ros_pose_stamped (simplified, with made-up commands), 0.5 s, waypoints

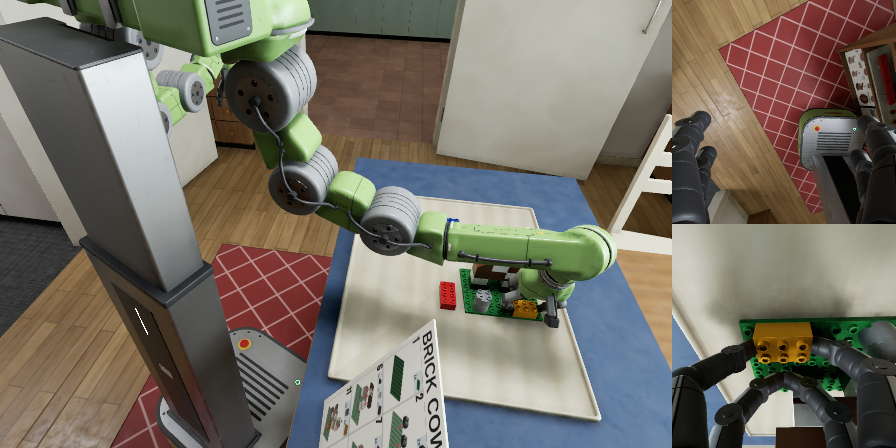R 321 -644 900, 34 18 -92, -47 88 0, 41, tips 18 -29 145, 18 29 145, -18 4 147, -18 -5 146. L 489 360 996, 0 0 -100, 0 -100 0, 126, tips 18 74 147, 18 -74 147, -18 -74 147, -18 74 147. Base. Camera -371 -637 1580, 62 44 -65, 58 -81 1
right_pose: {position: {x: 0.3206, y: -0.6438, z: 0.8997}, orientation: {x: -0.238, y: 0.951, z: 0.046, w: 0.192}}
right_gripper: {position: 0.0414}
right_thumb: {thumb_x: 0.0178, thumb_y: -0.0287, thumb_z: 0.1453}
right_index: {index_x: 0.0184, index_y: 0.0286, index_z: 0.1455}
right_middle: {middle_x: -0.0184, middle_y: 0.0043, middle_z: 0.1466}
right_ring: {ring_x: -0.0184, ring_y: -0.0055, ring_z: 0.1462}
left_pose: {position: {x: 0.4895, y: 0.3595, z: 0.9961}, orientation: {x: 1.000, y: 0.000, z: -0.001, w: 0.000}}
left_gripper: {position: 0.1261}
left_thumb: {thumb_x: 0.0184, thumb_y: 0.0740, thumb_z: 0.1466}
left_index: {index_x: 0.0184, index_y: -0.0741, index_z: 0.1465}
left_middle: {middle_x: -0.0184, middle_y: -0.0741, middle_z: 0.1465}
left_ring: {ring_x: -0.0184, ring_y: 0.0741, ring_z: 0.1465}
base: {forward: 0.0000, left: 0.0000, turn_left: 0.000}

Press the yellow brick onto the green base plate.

right_pose: {position: {x: 0.3209, y: -0.6440, z: 0.9004}, orientation: {x: -0.237, y: 0.950, z: 0.049, w: 0.196}}
right_gripper: {position: 0.0516}
right_thumb: {thumb_x: 0.0177, thumb_y: -0.0360, thumb_z: 0.1455}
right_index: {index_x: 0.0184, index_y: 0.0358, index_z: 0.1460}
right_middle: {middle_x: -0.0184, middle_y: 0.0136, middle_z: 0.1462}
right_ring: {ring_x: -0.0184, ring_y: -0.0147, ring_z: 0.1457}
left_pose: {position: {x: 0.4901, y: 0.3573, z: 0.9972}, orientation: {x: 1.000, y: 0.000, z: 0.000, w: 0.000}}
base: {forward: 0.0000, left: 0.0001, turn_left: -0.001}
